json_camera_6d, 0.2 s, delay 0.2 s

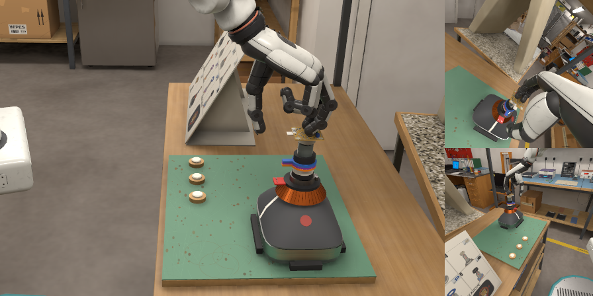R 116 -45 1060, -2 88 47, 100 -1 7, 69, tips 21 20 177, 34 111 178, 9 111 177, -14 57 94, -30 55 85. Base. Camera 720, 3 -89 -46
{"arm": {"position": [0.116, -0.045, 1.060], "rotation": [-0.066, -0.466, 0.882, 0.998, -0.012, 0.068], "gripper": 0.069, "thumb": [0.021, 0.020, 0.177], "index": [0.034, 0.111, 0.178], "middle": [0.009, 0.111, 0.177], "ring": [-0.014, 0.057, 0.094], "little": [-0.030, 0.055, 0.085]}, "base": [0.000, 0.000, 0.000]}

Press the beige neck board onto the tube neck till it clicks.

{"arm": {"position": [0.113, -0.029, 1.067], "rotation": [-0.066, -0.463, 0.884, 0.997, 0.005, 0.077], "gripper": 0.071, "thumb": [0.021, 0.021, 0.177], "index": [0.034, 0.112, 0.178], "middle": [0.008, 0.113, 0.178], "ring": [-0.014, 0.057, 0.093], "little": [-0.030, 0.055, 0.085]}, "base": [0.000, 0.000, 0.000]}
